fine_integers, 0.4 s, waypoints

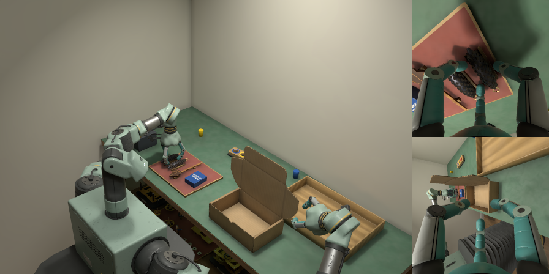R 547 -278 1042, 35 74 -58, -47 -39 -79, 44, tips 0 -31 147, 26 15 147, -26 15 147. L 583 514 831, 0 0 -100, 2 100 0, 55, tips 0 36 146, 31 -18 146, -31 -18 146. Base. Camera -423 -902 2016, 56 65 -52, 77 -64 2
54736,-27834,104151,-20526,7570,-1011,4428,0,-3064,14701,2586,1518,14691,-2567,1510,14681,58322,51373,83119,243,31406,65,5548,0,3563,14639,3103,-1783,14630,-3108,-1777,14629,0,0,0

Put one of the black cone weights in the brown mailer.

54728,-27847,104150,-20529,7569,-1012,4461,0,-3065,14706,2615,1540,14700,-2593,1534,14690,58386,51335,82933,249,31392,60,3751,0,2363,14639,2103,-1183,14630,-2108,-1176,14629,-5,5,0
